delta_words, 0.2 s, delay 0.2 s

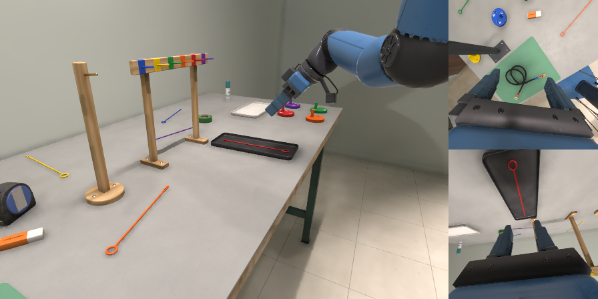R 144 194 760, -58 76 29, -44 1 -90, 45. L -267 38 151, -19 97 13, 96 16 22, 94. Base. Camera 327, 0 39 92, 100 0 0

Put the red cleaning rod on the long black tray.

done
